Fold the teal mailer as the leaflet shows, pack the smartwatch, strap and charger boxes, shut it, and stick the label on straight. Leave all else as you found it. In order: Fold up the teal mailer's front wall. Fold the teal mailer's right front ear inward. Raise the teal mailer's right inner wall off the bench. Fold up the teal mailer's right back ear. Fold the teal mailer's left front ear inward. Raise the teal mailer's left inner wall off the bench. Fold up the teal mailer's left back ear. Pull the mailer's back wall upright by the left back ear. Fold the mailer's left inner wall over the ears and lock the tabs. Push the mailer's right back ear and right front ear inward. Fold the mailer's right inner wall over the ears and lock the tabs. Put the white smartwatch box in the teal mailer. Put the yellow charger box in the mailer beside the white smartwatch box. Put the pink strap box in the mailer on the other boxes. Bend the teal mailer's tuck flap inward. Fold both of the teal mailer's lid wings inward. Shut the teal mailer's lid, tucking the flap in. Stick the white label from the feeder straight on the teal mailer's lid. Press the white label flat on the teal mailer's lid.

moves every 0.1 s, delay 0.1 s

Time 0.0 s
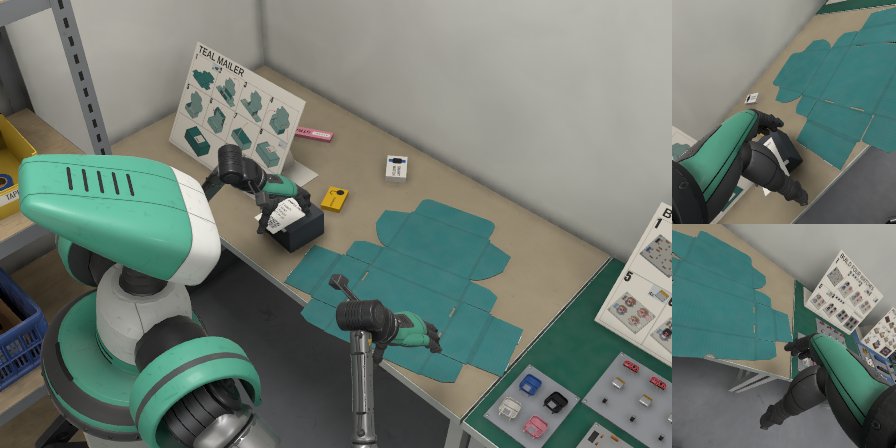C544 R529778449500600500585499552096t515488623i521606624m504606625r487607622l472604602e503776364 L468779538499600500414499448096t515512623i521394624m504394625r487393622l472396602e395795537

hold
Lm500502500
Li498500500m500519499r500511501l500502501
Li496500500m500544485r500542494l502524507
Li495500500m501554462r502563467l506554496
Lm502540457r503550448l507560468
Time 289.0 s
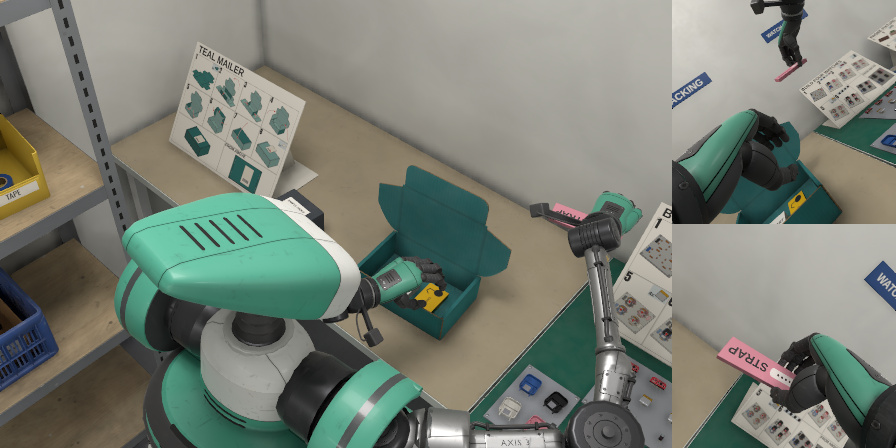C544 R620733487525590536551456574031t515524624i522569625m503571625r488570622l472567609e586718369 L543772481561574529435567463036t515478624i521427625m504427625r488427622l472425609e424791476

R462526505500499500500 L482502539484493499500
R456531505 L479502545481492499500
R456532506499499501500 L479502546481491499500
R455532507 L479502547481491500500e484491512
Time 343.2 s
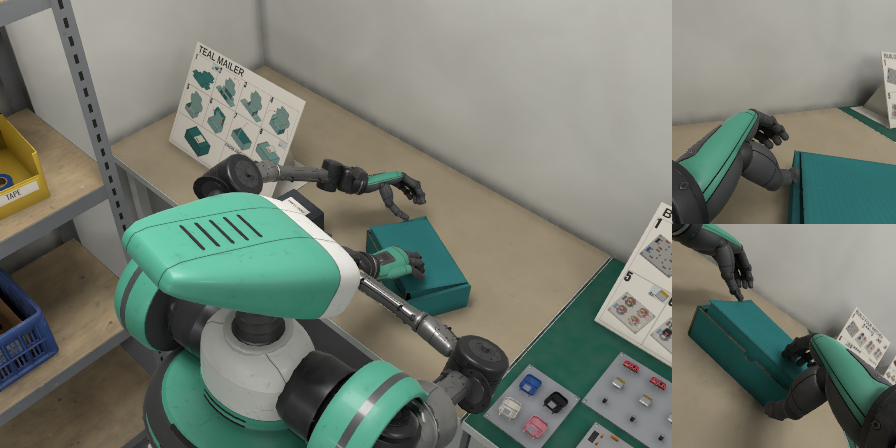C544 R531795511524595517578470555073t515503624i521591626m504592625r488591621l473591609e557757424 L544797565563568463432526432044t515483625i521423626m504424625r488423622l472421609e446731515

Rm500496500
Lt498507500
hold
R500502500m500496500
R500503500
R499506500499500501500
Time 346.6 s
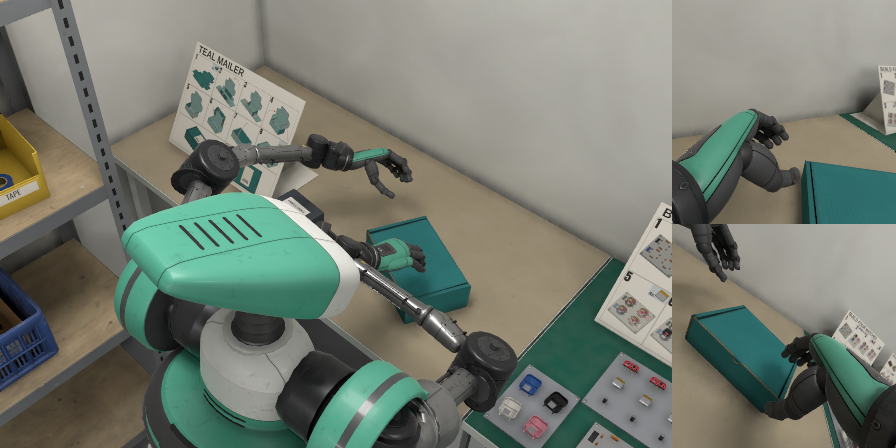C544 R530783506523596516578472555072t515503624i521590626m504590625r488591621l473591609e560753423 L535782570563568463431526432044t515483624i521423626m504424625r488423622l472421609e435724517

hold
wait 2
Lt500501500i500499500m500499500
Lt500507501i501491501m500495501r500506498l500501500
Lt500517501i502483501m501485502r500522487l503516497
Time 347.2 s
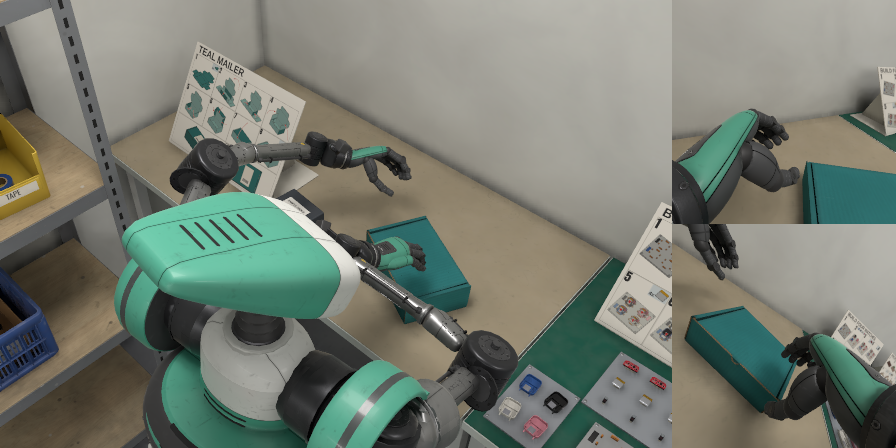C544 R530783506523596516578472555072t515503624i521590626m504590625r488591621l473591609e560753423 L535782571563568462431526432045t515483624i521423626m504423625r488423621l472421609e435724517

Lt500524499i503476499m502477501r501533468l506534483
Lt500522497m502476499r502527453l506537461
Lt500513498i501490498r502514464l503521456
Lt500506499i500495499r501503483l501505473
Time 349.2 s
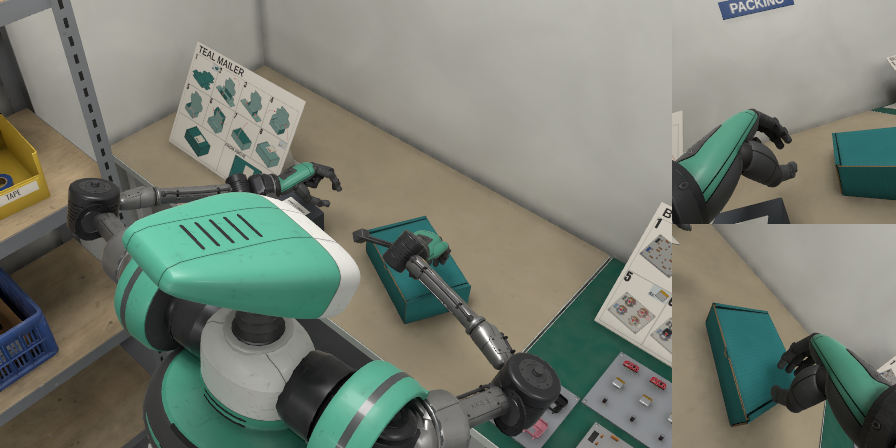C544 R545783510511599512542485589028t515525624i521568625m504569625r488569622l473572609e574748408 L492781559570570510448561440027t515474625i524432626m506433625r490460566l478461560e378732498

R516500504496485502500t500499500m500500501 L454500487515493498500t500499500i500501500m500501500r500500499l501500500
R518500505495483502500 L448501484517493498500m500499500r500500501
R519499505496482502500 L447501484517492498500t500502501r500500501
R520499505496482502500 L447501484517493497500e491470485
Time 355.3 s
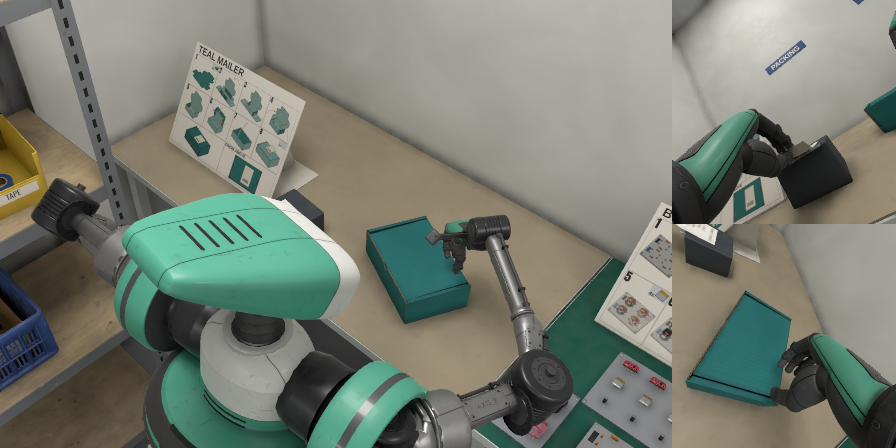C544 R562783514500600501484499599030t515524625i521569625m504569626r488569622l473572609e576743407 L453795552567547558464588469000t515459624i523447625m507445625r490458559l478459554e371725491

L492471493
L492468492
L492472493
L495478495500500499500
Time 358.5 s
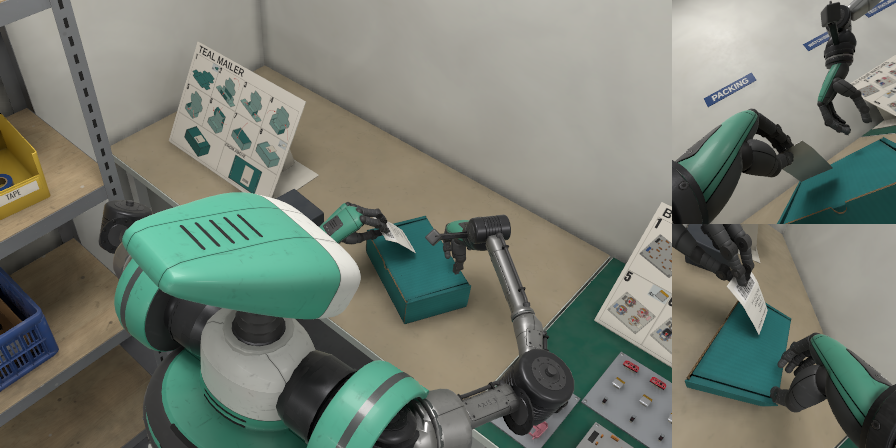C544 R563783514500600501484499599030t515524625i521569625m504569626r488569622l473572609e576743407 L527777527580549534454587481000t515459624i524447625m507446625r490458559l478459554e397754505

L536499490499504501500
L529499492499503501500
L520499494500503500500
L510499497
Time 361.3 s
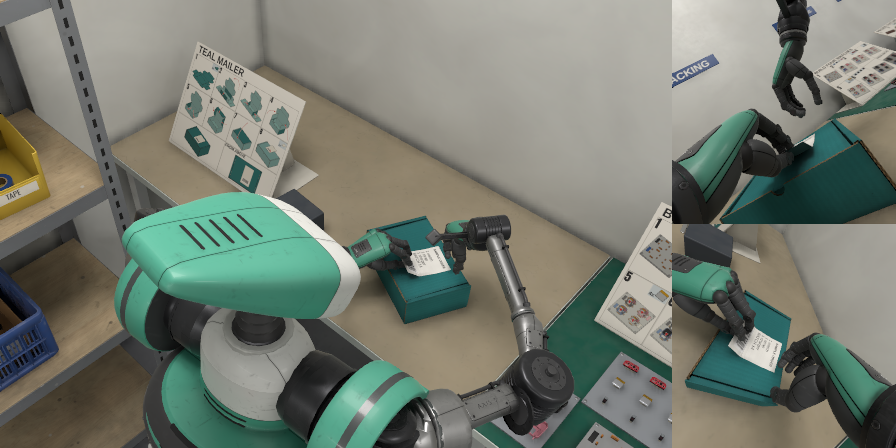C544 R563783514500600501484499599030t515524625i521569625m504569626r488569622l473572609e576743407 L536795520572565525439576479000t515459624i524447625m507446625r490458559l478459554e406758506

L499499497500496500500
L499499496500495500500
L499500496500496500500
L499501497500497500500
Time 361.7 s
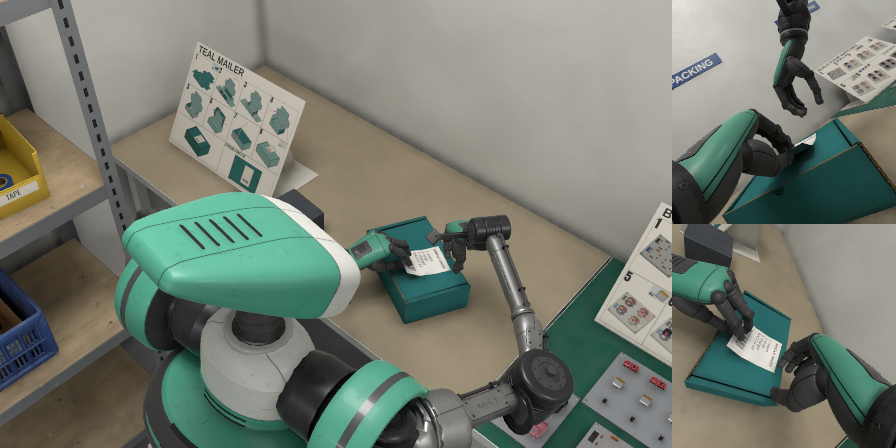C544 R563783514500600501484499599030t515524625i521569625m504569626r488569622l473572609e576743407 L536795519571564529440576475000t515459624i523447625m507445626r490458559l478459554e406759506

hold
hold
R499503497502500500500
R498506493504500500500
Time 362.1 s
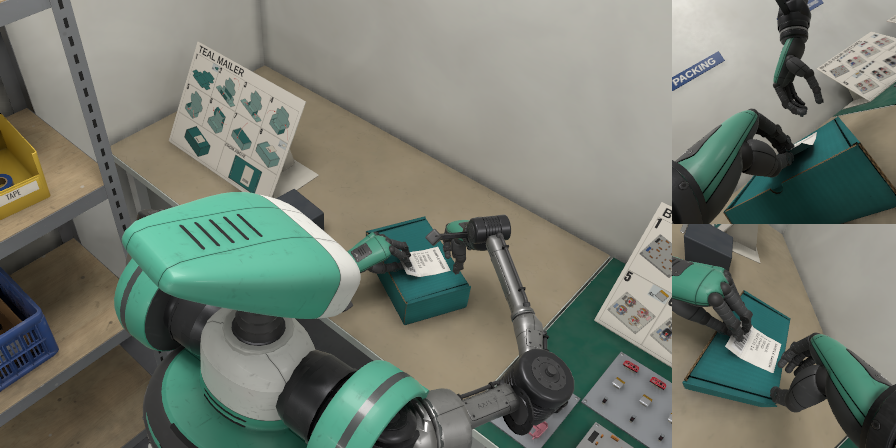C544 R563783514500600501484499599030t515524625i521569625m504569626r488569622l473572609e576743406 L536795519570565530441576474000t515459624i523447625m507445626r490458559l478459554e406759506

R496512487508500501500 Lm499503498
R495515483511500502500
R494519481512499503500
R494518482512499503500
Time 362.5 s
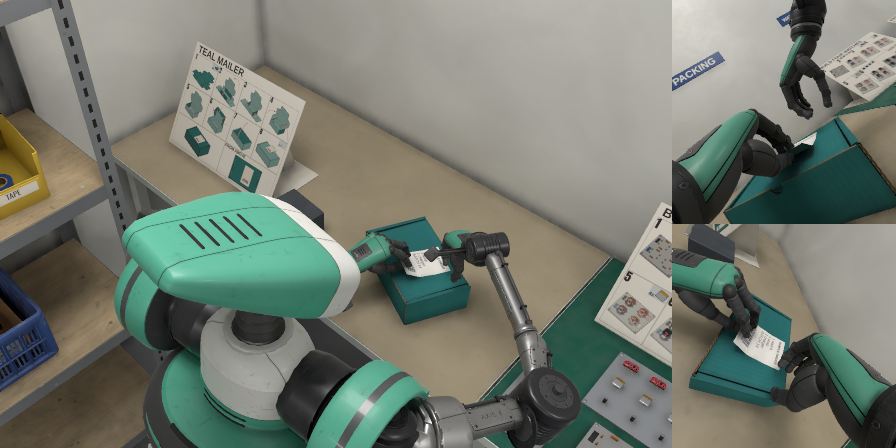C544 R561788510498599512484487598030t515524625i521569625m504569626r488569622l473572609e579749395 L536795519570565530441576474000t515459624i523447625m506445625r490458559l478459554e406759506

R494517485510499502500
R496514489507500501500e502507481
R498511495504500501500e501503491
R499509498
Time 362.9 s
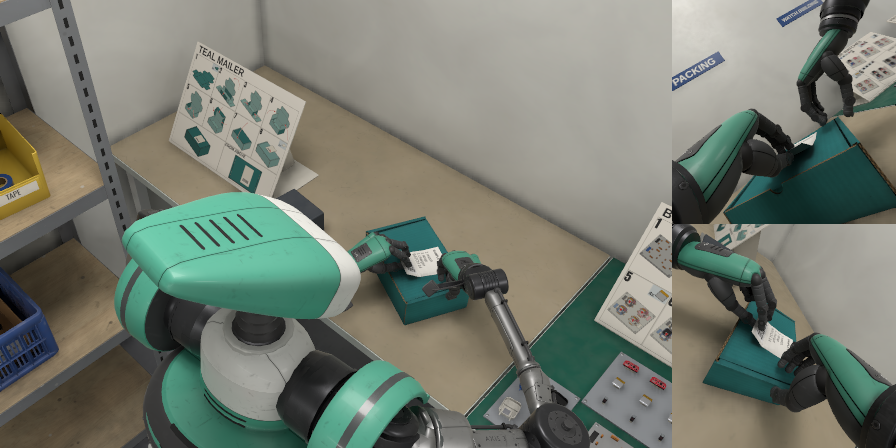C544 R559795505496597525484474595030t515524625i521569625m504569626r488569622l473572609e580752386 L536795519570565530441576474000t515459624i523447625m506445625r490458559l478459554e406759506

R500507500 L500497500
R500506500 L501496500501500499500
L503494500501500498500
R500505499m500501500 L505493501501500497500
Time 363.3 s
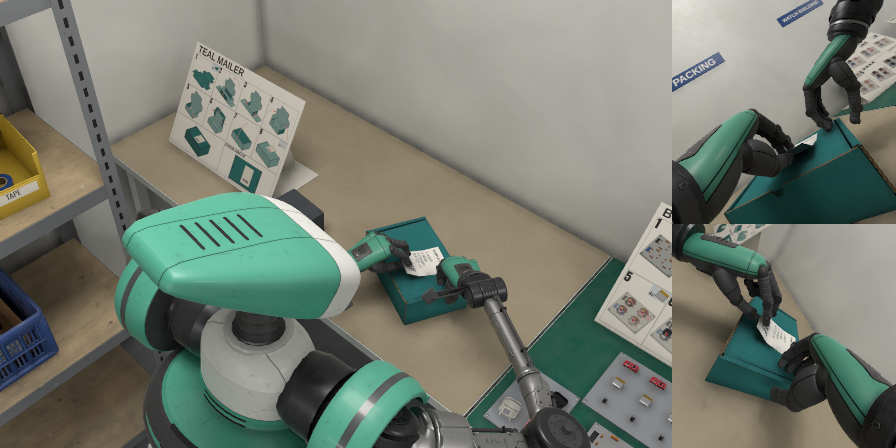C544 R559797505496596526484474595030t515524625i521569625m504569625r488569622l473572609e580753386 L536794519571564531441577475000t515459624i523447625m506446625r490458559l478459554e406759506

L506491501501500496500
L506491501502500496500
L505492501502500496500
Rm500501501 L504493501502500496500
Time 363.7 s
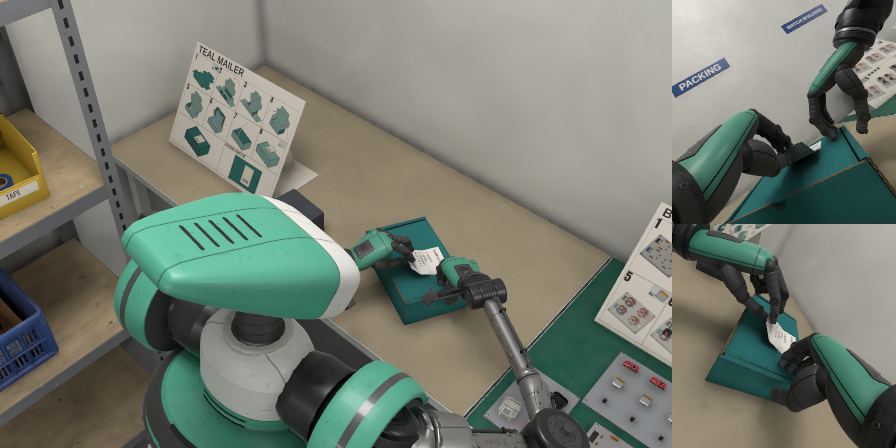C544 R559797505496596526484473595030t515524625i521569625m504569624r488569622l473572609e580753386 L538791519574559532445580477000t515459624i523448625m506445625r490458559l478459554e408760506

L503494501
Rm500501502 L502495501
L501496500500500499500
L500497500
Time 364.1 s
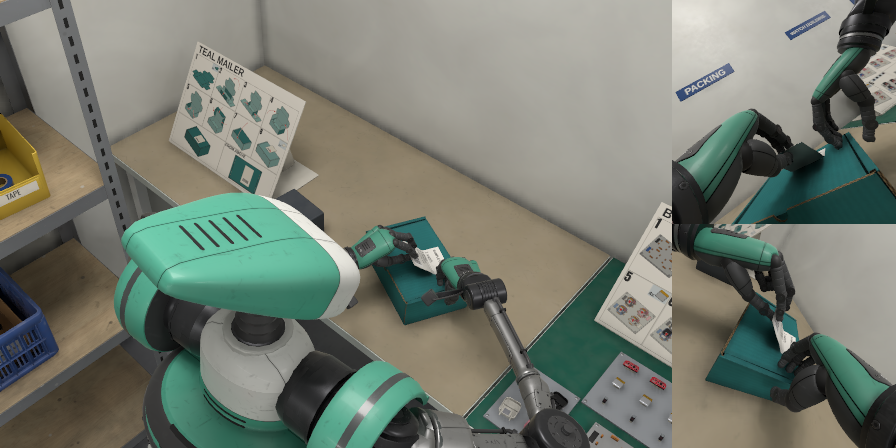C544 R559797505496596527484473595030t515524625i521569625m504569625r488569622l473572609e580753386 L539788520575557533448582478000t515459624i523448625m506446625r490458559l478459554e408760506

hold
hold
Lm500501500
hold
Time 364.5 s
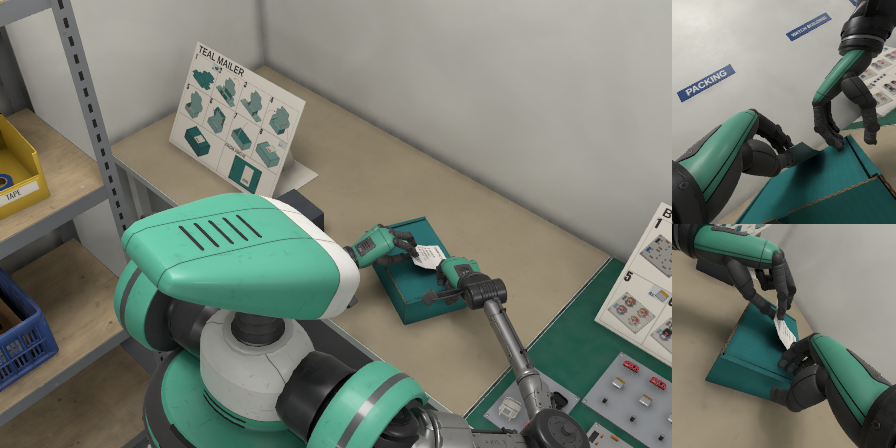C544 R559797505496596527484473595030t515524625i521569625m504569625r488569622l473572609e580753386 L539788519576556533448583478000t515459624i523447625m506446625r490458559l478459554e408760506

hold
hold
hold
L501500501
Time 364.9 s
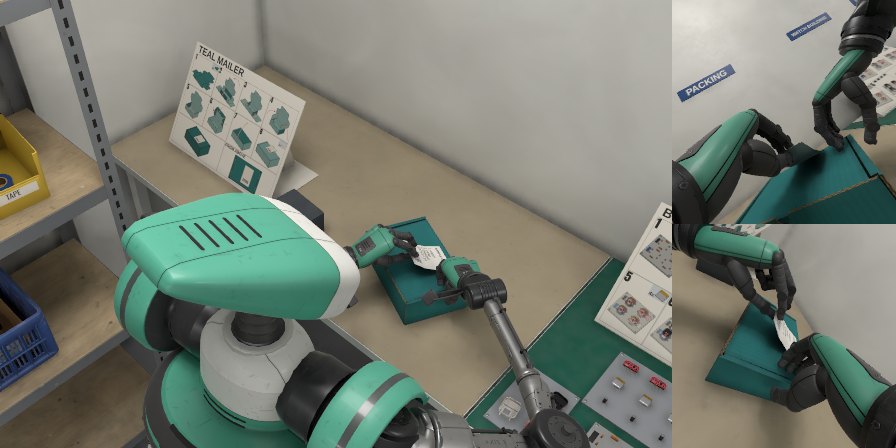C544 R559797505496596527484473595030t515524625i521569625m504569625r488569622l473572609e580753386 L539788519576556533448583478000t515459624i523447625m506445625r490458559l478459554e408760506

hold
hold
Rm500502502
hold
hold
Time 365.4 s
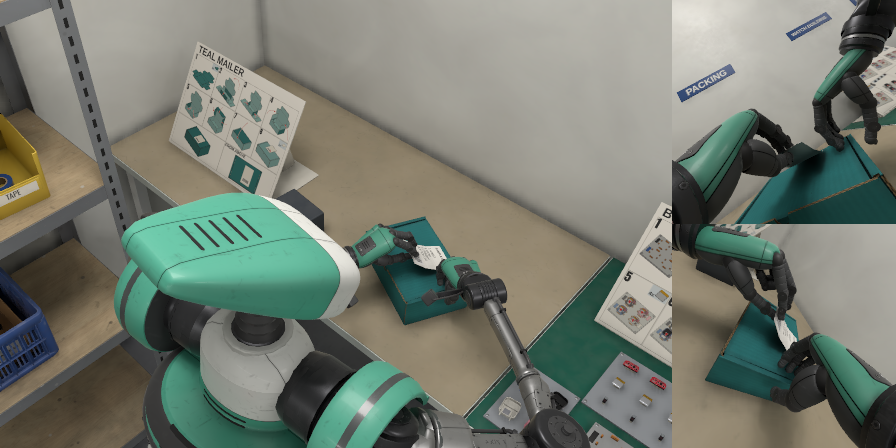C544 R559797505496596527484473595030t515524625i521569625m504569625r488569622l473572609e580753386 L539788520576556533448583478000t515459624i523447625m506445625r490458559l478459554e408760506

L501500500500499499500
L501499499501498499500
L500497499501498499500
L500496498500498499500
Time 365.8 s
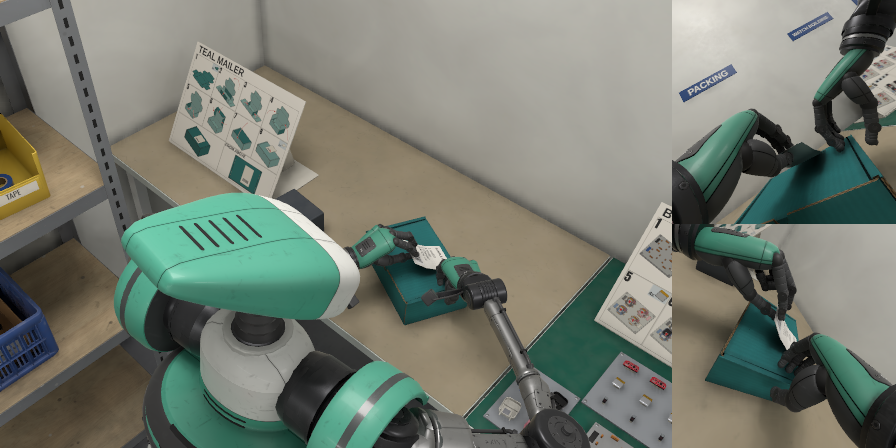C544 R559797505496596527484473595030t515524625i521569625m504569625r488569622l473572609e580753386 L539787519576555534450583477000t515459624i523447625m506445625r490458559l478459554e408761506

L500497499500497499500
L500498499
hold
hold
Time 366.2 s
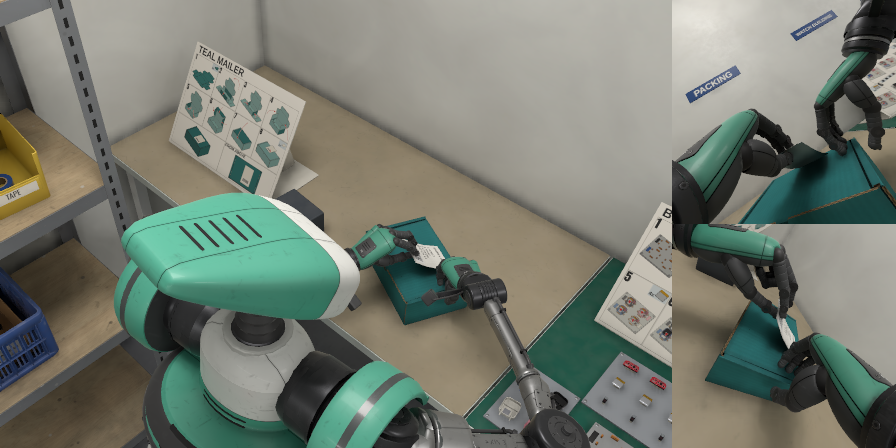C544 R559797505496596527484473595030t515524625i521569625m504569625r488569622l473572609e580753386 L539786519575555537451584476000t515459624i523447625m506445625r490458559l478459554e409761505

L501500500
hold
Rm500503501
L500501500
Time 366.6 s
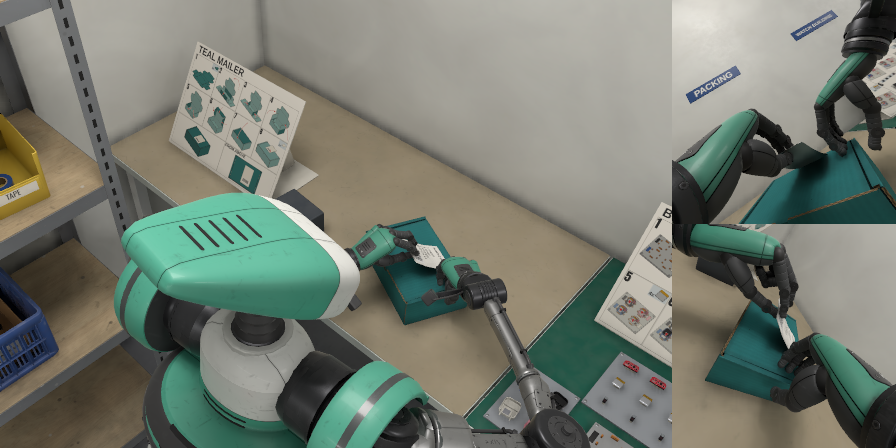C544 R559797505496596527484473595030t515524625i521569625m504569625r488569622l473572609e580753386 L539786519575554537451584476000t515459624i523447625m506445625r490458559l478459554e409761505

L499502500500500501500
L498505500499500502500
L497507499499500502500
L496509499498500503500
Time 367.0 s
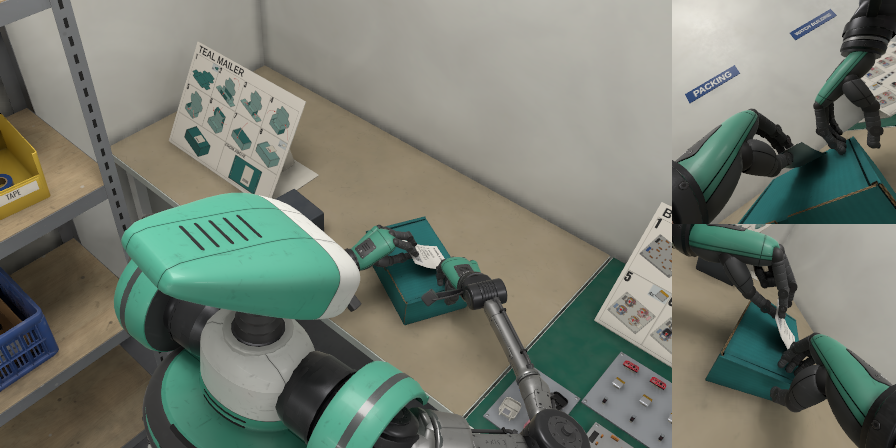C544 R559797505496596527484473595030t515524625i521569625m504570625r488569622l473572609e580753386 L539788518574556536450583475000t515459624i523447625m506445625r490458559l478459554e408761505

L496509499498500504500
L497509500498500504500
Rm500502502 L498509500498500504500
L498509500
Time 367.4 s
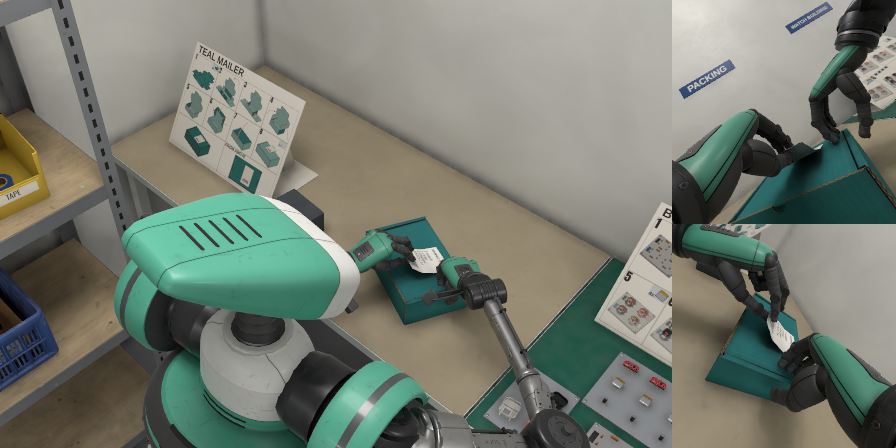C544 R559797505496596527484473595030t515524625i521569625m504570625r488569622l473572609e580753386 L537791518572560535446580474000t515459624i523447625m506445625r490458559l478459554e407761505

L499508500499500503500
L499507500499500503500
L500504501
L500503501499500501500
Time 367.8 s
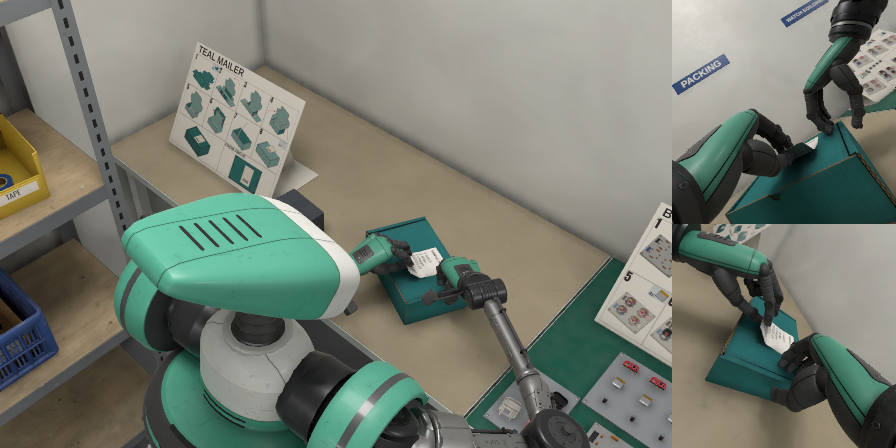C544 R559797505496596527484473595030t515524625i521569625m504569625r488569622l473572609e580753386 L536794518570563534443577472000t515459624i523447625m506446625r490458559l478459554e407761506

hold
hold
hold
R500503500
R500501500
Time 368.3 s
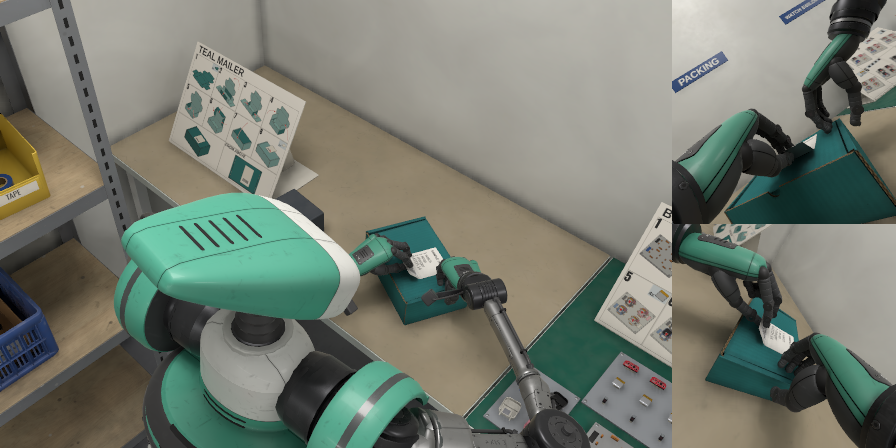C544 R559797505496596527484473595030t515524625i521569625m504569625r488569622l473572609e580753386 L536795518569564533443577472000t515459624i523447625m506446625r490458559l478459554e407761506

R500497500 L500500500
R500493502498500500500
R499491508497500500500m500501500 L500500500
R497491516495500499500m500499499
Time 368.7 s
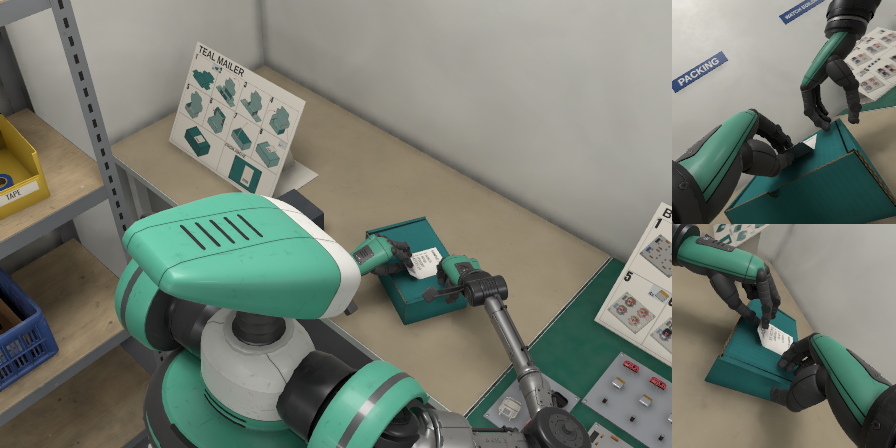C544 R559795506496597524484475596031t515524625i521569625m504571627r488569622l473572609e580752388 L537795518569564533442577472000t515459624i523447625m506446625r490458559l478459554e407761506

R495493526492500498500m500498499
R494495533490500498500
R493497537489500498500m500499499
R494497536490500498500
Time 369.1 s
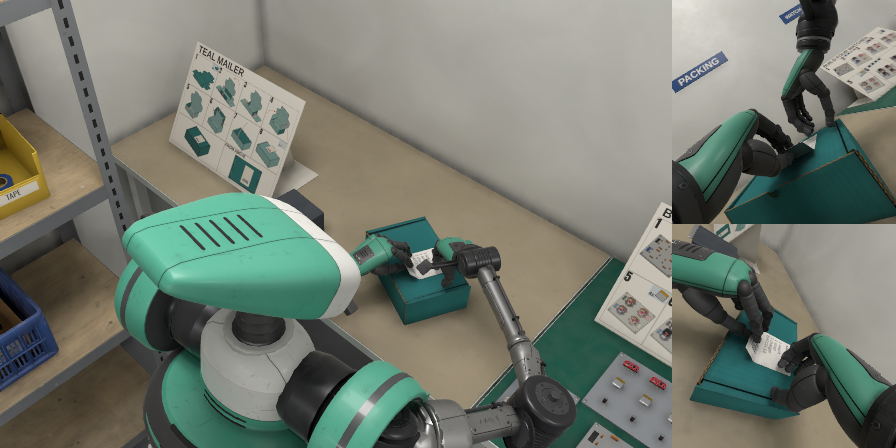C544 R557793517498599511483488598030t515524625i521569625m504569626r488569622l473572609e575749405 L537795518569564533442577472000t515459624i523447625m506445625r490458559l478459554e407761506

R494498533491500498500
R495499528492500498500
R496503518495500498500
R498506509
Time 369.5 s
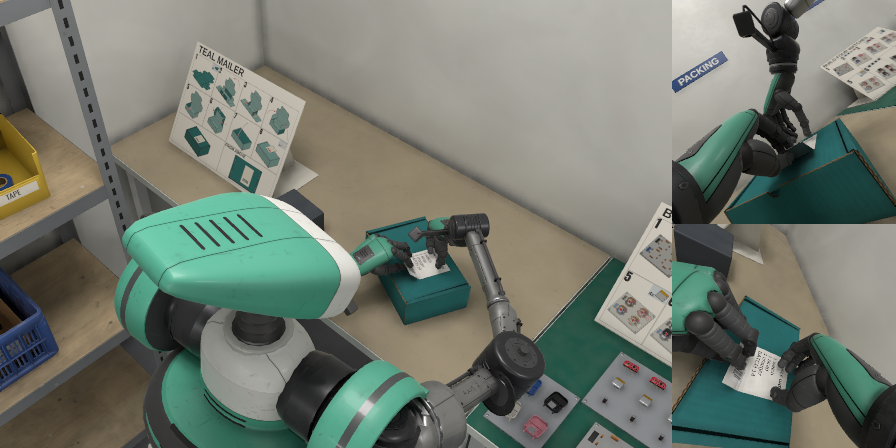C544 R555793528499600500483500598030t515524625i521569625m504569625r488569622l473572609e566745420 L537795518569564533442577472000t515459624i523447625m506445625r490458559l478459554e407761506

R500508502500501499500
R500507500
R500505500
R500505500
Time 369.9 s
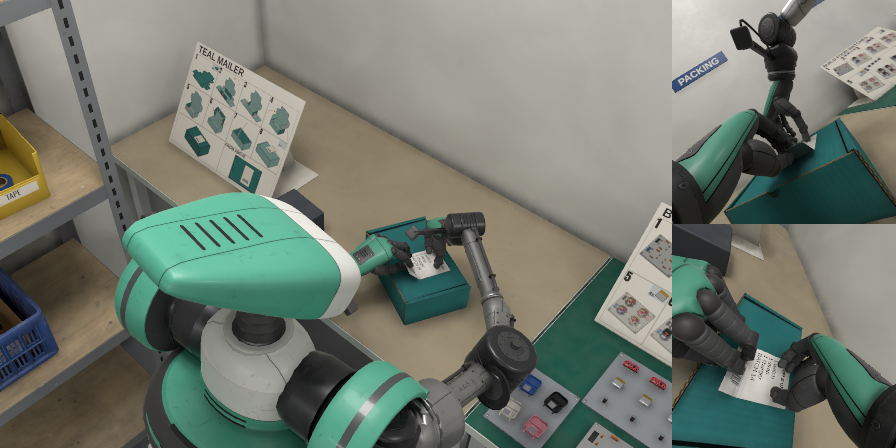C544 R555795529500600500484500599029t515524625i521569625m504569625r488569622l473572609e565746421 L537795518569564533442577472000t515459624i523447625m506445625r490458559l478459554e408761506

Rm500501501
hold
hold
Rt500501500m500502501 Lt500498499
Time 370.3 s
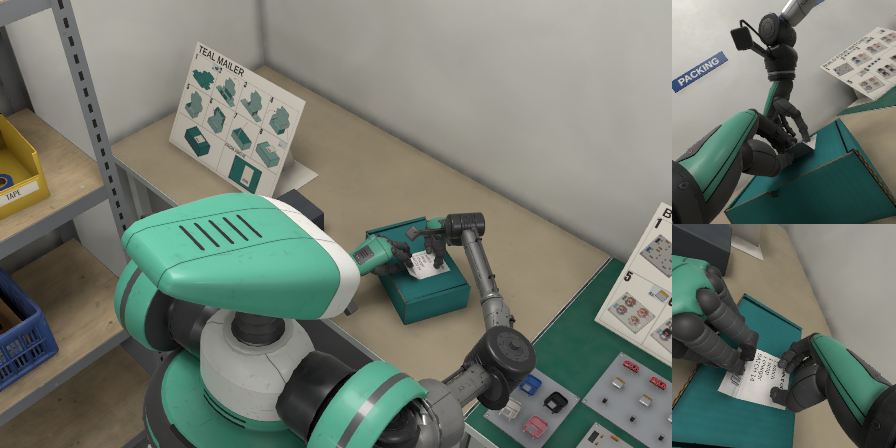C544 R555795529500600500484500599029t515524625i521568625m504568625r488569622l473572609e565746421 L537795518569564533443577472000t515459624i523447625m506445625r490458559l478459554e408761505

Ri500502501 Lt501500500i500501500m500501500
Lt500501500i500499500m500499500
Rm500503502 Lt500502500i500498500m500498500
Lt500502500i500497500m500497500
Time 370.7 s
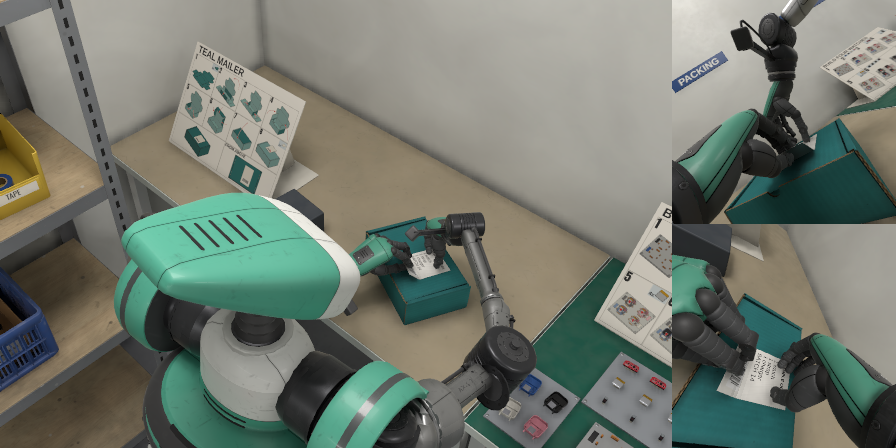C544 R555795529500600501484499599029t515524625i521568625m504568625r488569622l473572609e565746421 L537795518569564533443577472000t515461624i523447625m506445625r490458559l478459554e408761506

Lt500503500i500496500m500496500
Ri500503501 Lt501508500i500491500m500492500r500500502l500500502
Rm500504502 Lt501509500m500494500r500500503
Lt501508499r500500503l501502503
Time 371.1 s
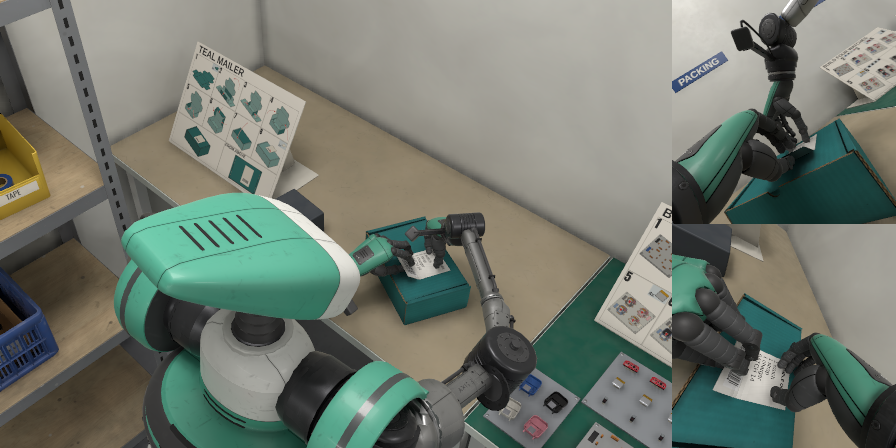C544 R555795529500600501484499599028t515525625i521568626m504568625r488569622l473572609e565746421 L537795518569564533443577472016t515469624i523439625m506437625r490459561l478459555e407761506

Ri499504500m500504501 Lt501505499l501502503
Rm500505501 Lr500500502l501501503
Lt501501500l500500502
Lt501500500r499500502l500500502
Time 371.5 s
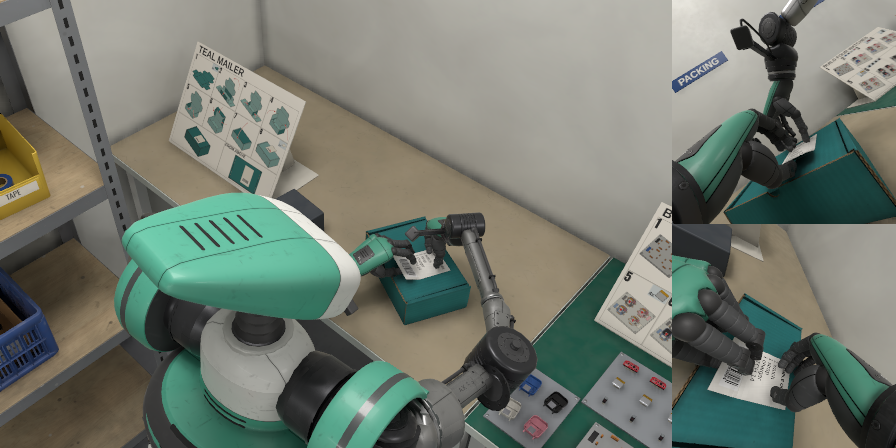C544 R555795529500600501484499599029t515525625i520569625m504569625r488569622l473572609e565746421 L537795518569564533443577472022t515474624i523437625m506437625r490459564l479461559e408761506

Rt500499500i500503501 Lt501499501
Lt501498501r500501501
Ri501503501m500505502 L500499500t501497501r500501501
L500499500t501497500
L500498500
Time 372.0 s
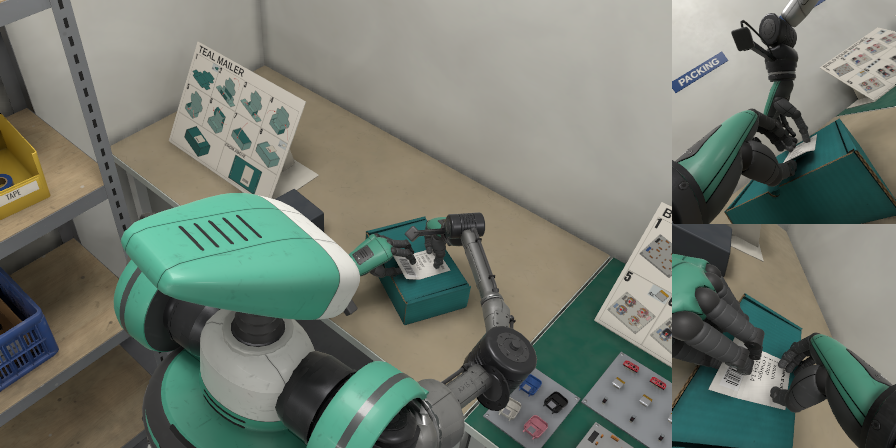C544 R555795529500600501484499599030t515524625i521569625m504570625r488569622l473572609e565746421 L536794518569564533443577472019t515471625i523437625m506437625r490459566l479461560e407760506

L498497500t501498500
Rm499504502 L496497499
L493497498
L491496497t500499499
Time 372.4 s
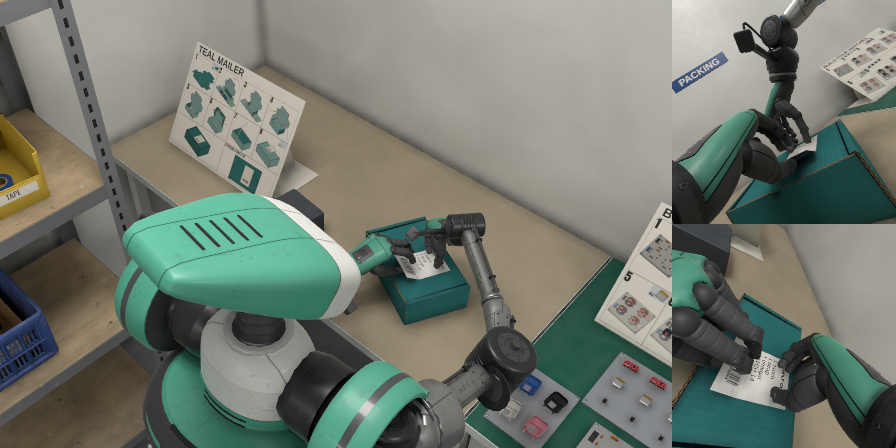C544 R555795529500600501484499599030t515524625i521569626m504570625r488569622l473572609e565746421 L536794517569564533442577472019t516471625i523437625m506437625r490460566l479461560e406760506

L489495497
Ri500502500 L488496498t499500500
Ri500501500 L485493497
L480489497
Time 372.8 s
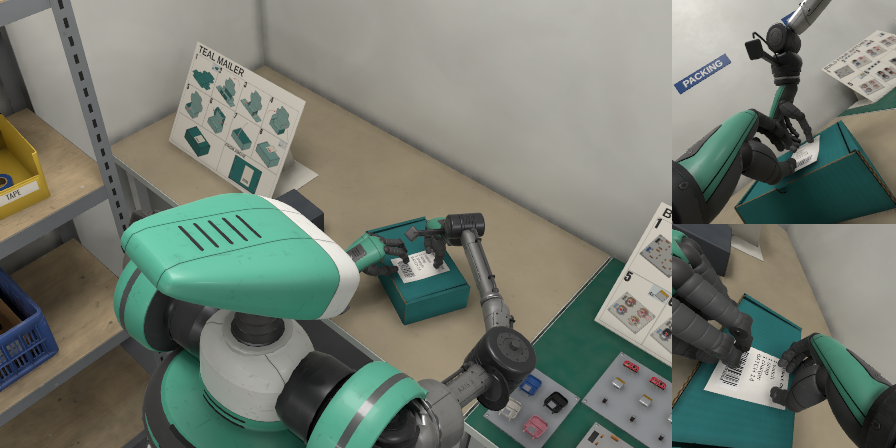C544 R555795529500600501483499599031t515524625i521571626m504570625r488569622l473572609e565746421 L531792516569564533442577472018t515469624i523437625m506437625r490460566l479461560e401757505

L477485496
Ri500500499 L475483496
L478485497
Ri500499500m500503501 L484489498
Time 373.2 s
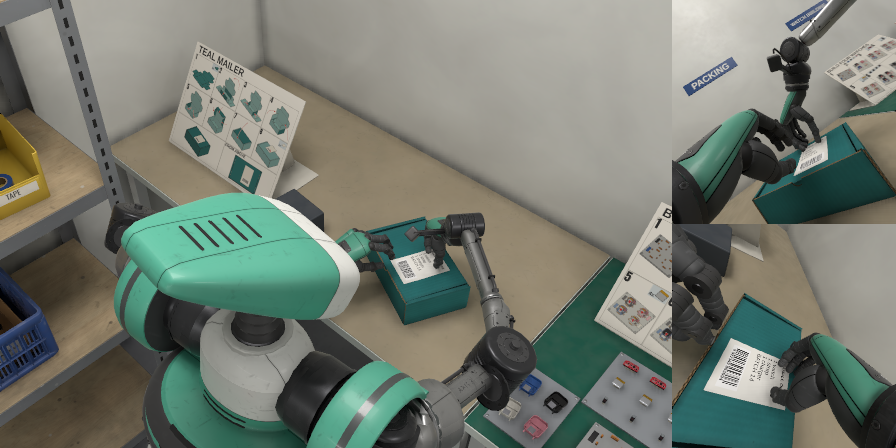C544 R555795529500600501483499599031t515524625i521571625m504570625r488569622l473572609e565746421 L521785514569564534443577472018t515469625i523437625m506437625r490460566l479461560e392750504

Ri500499500 L491494499
Ri500498500m501503501 L496498499
Ri500499500 L499500500
hold
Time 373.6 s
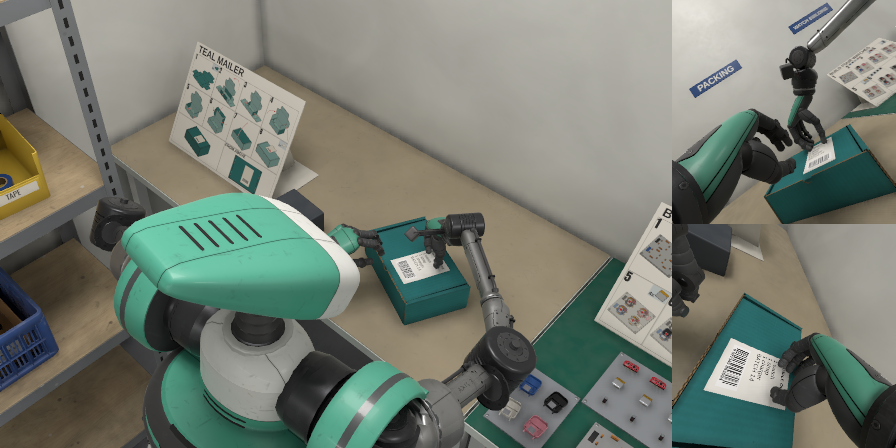C544 R555795529500600501484499599031t515524624i521570625m504570625r488569622l473572609e565746421 L518783514569564533442577472018t515469625i523437625m506437625r490460566l479461560e390748503

Rm500502502
R500504499
R500502499
R500500499
R498497499
R496495498
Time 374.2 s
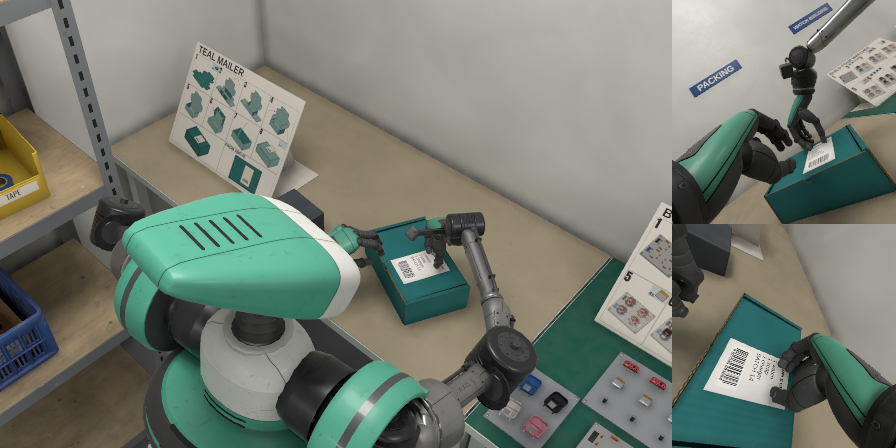C544 R555795529500600500484500599031t515524624i521569625m504571626r488569622l473572609e566746421 L518783514569564533442577472018t515469625i523437625m506437625r490460566l479461560e390748503

R490494495m500501500
R486496493m500498499e505496495
R482499491
R483501492m500498499
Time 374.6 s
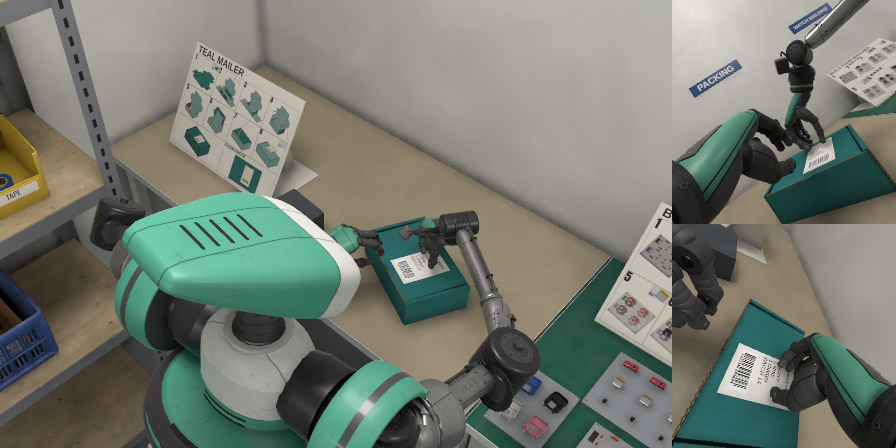C544 R550793526500600500484500599031t515524625i521569625m504570626r488569622l473572609e567745419 L518783514569564533442577472018t515469625i523437625m506437625r490460566l479461560e390748503

R487505494
R494507497
R498507499
R500506499
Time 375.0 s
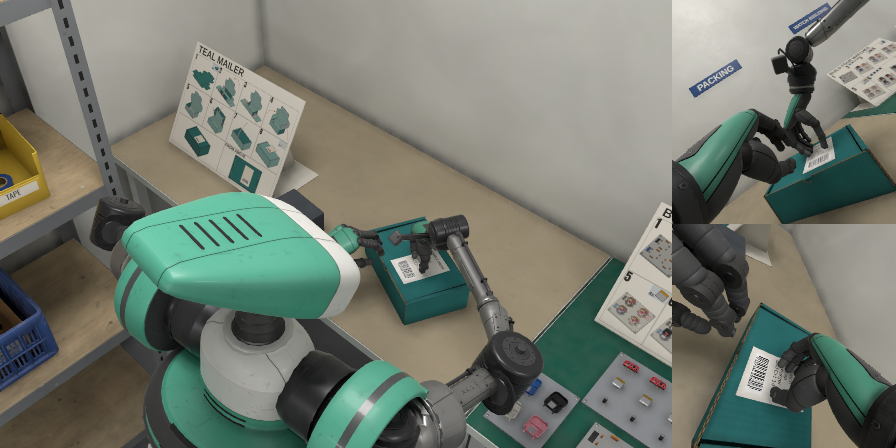C544 R546795525500600500484500599030t515524625i521569625m504569625r488569622l473572609e568747418 L518783514569564533442577472018t515469625i523437625m506437625r490460566l479461560e390748503

R500505499
R500504499
R500503499
R500502499
R500498499
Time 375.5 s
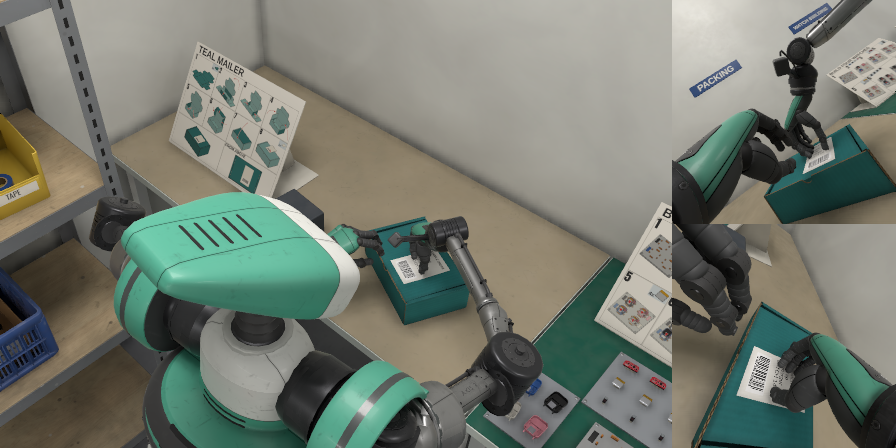C544 R546796525500600501484500599030t515524624i521569625m504569625r488569622l473572609e568747418 L518783514569564533442577472018t515469625i523437625m506437625r490460566l479461560e390748503

R498495499m500501501
R494493497
R489494496
R484496494
